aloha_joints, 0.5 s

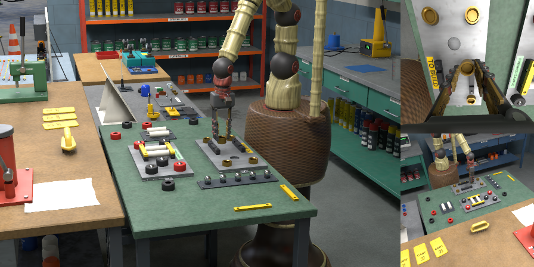R joints -29 -2 39 110 -2 33 122, 401 203 97, 0 -2 -100, 100 -2 0, 36. Torso joints 248. Base. Camera 1176 2330 832, -29 -91 -31, -95 31 0
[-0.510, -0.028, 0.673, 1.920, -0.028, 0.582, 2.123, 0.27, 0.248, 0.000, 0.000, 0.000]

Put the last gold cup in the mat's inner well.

[-0.654, 0.030, 0.715, 1.898, -0.002, 0.504, 2.272, 0.21, 0.248, 0.000, 0.000, 0.000]
